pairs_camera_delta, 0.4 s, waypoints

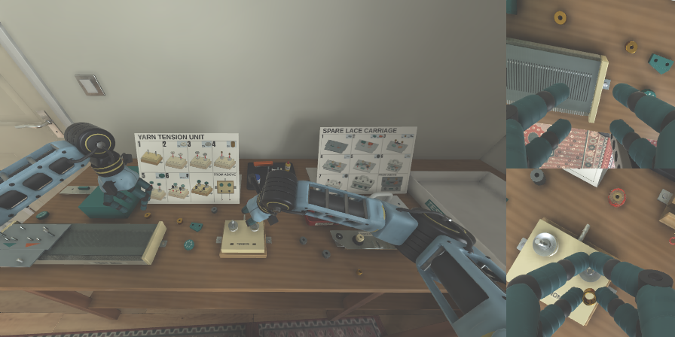R 8 144 539, -21 44 87, 87 -32 38, 0, tips 19 -8 130, 19 5 130, -19 11 132, -19 -14 132. L -359 105 515, 0 76 64, 99 -11 13, 36, tips 19 26 131, 19 -26 131, -19 -26 131, -19 26 131. Base. Head 0 40. Camera 596, 0 -76 -65

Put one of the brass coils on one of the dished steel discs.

R: position x=-11 y=+6 z=+31 rotation rx=+0.3 ry=-0.1 rz=+0.1 thumb thumb_x=+0 thumb_y=+1 thumb_z=+0 index index_x=+0 index_y=-4 index_z=-2 middle middle_x=+0 middle_y=-7 middle_z=-3 ring ring_x=+0 ring_y=+7 ring_z=-2 | L: position x=+0 y=+0 z=+0 grip=+1 index index_x=+0 index_y=+0 index_z=+1 middle middle_x=+0 middle_y=+0 middle_z=+0 ring ring_x=+0 ring_y=+0 ring_z=+1 | base forward=+0 left=+0 turn_left=+0.0
